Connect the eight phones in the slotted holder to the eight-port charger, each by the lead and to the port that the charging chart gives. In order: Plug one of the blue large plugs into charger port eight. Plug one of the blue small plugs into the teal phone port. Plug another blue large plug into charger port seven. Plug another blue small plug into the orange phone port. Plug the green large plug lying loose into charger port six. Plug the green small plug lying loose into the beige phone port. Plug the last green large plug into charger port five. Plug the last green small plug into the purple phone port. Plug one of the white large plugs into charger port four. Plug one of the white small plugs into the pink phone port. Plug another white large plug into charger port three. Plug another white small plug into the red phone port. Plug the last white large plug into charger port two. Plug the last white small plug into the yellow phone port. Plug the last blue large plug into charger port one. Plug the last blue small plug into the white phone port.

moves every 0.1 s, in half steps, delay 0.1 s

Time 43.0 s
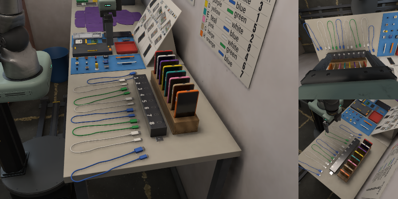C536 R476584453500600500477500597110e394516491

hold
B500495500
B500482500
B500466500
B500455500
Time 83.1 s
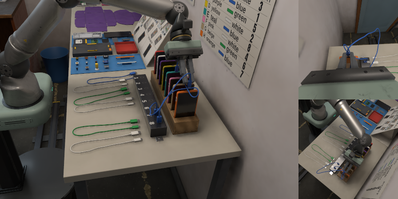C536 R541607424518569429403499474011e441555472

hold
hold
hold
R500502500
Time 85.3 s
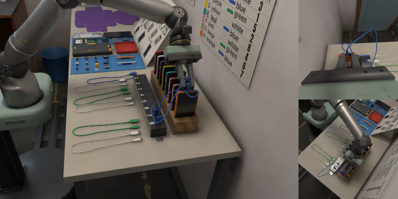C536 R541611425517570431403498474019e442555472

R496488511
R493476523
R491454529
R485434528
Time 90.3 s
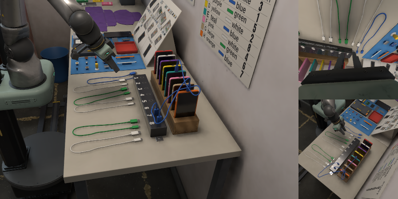C536 R477630478544585527445502584025e386532504

R522570504514522480500
R525550508506512490500
R522530509
R514512508
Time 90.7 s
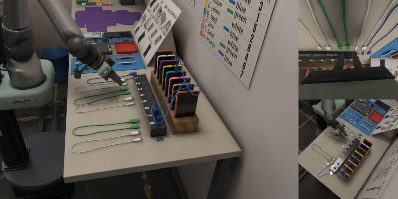C536 R482643479558577528457500590025e393535498

hold
hold
hold
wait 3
R503512503
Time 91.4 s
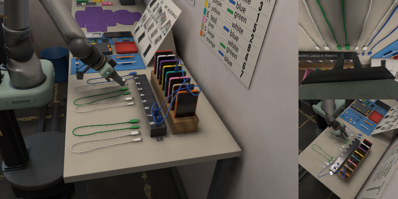C536 R483644480558577527457500590025e395535498

R506522507
R508528507
R506528507501500498500
R505526504
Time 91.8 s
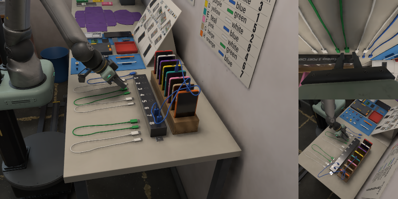C536 R485649481558577528457500590025e398536496

R502518501
R500508500
hold
hold
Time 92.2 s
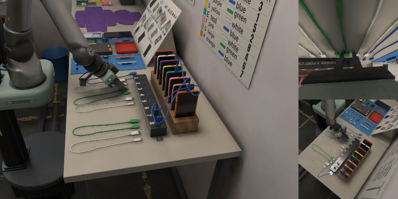C536 R485652481558576528457500590025e401538494

R500500500500500500475
hold
hold
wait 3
R484490496497498501500
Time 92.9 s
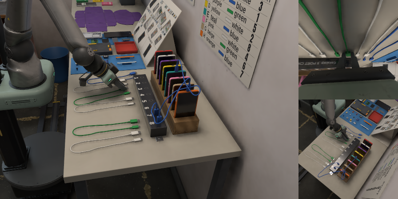C536 R485652481558576528457500590015e401538494

R465480491490494503500
R438482484477486508500
R418488479466478515500
R411488474461474517500
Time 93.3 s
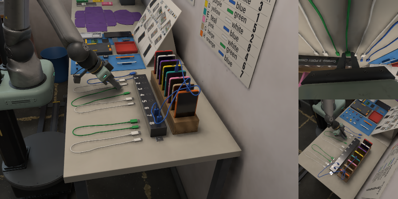C536 R477649479555580524452506588015e394535498

R419484470458472518500
R453470462458472520500
R486456454455472521500
R512448449455470521500
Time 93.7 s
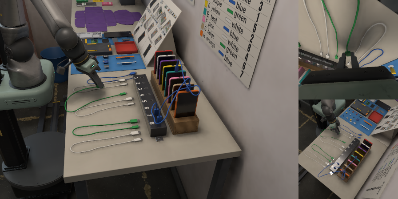C536 R461644473540591508434523571015e381531506

R523446447456470519500
R533450444455472517500
R538454446455472517500
R545464445455472517500
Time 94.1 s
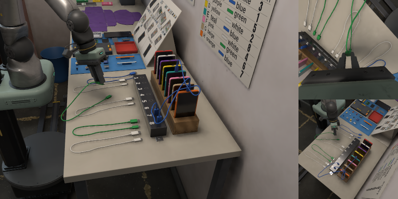C536 R465633461527595484416532544015e380531507

R555476442457472517500
R565486440457470517500
R571494440454470518500
R575498441455472517500
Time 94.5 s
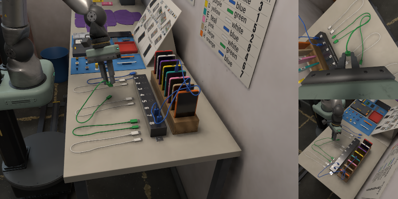C536 R479627447521587455404528510015e395534504

R579504447455472517500
R586518463457470517500
R595532482459472516500
R592536502468480511500
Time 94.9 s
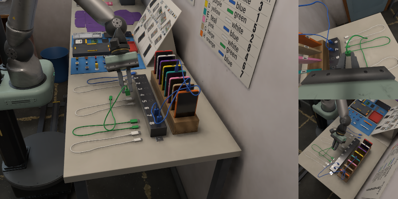C536 R495628437522574436402515485015e409540503

R580534514478486506500
R561524515490492505500
R541516510
R519506505
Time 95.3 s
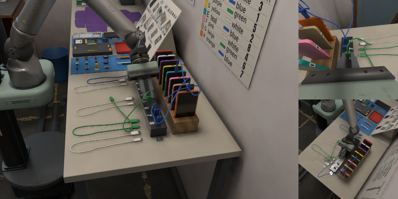C536 R513636439524563427404505472015e427550506

R506502502
hold
hold
hold
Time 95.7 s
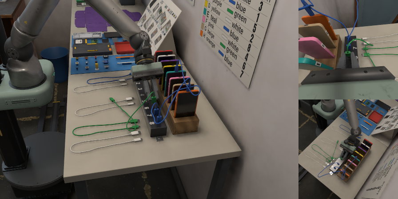C536 R515636439525563427404505472015e427550506

hold
hold
hold
R500508500
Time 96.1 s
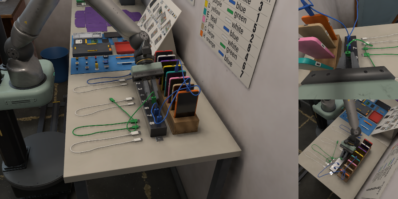C536 R515636439525563427404505472015e427550506

R499514502499500497500
R499514502
R499512502500500500500
R500512500
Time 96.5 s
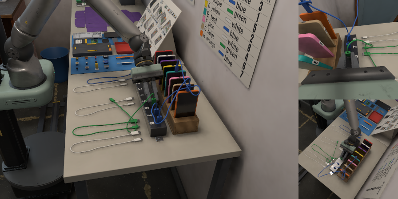C536 R515638440526563426404506472015e428551506

R500510500
R498512499
R498518499
R500522500e507506492
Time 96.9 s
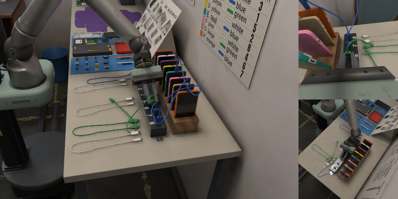C536 R515640440526563426404506472015e429552507

R500524500
hold
R498516499
hold
